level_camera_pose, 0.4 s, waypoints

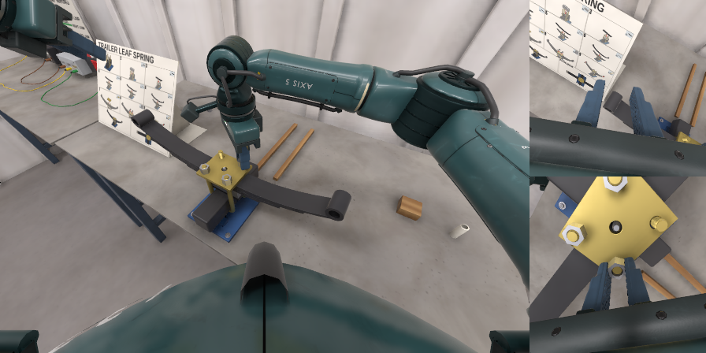R -50 325 342, 0 100 0, -39 0 92, 18. L -335 129 435, 14 66 74, 98 0 -18, 32. Base. Head 0 48. Camera 480, 0 74 67, 100 0 0
R487581336500600500461500592018 L416532359514566574598500482032 B500500500 E500500

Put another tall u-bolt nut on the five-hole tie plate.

R487582335500600500548500588000 E500499
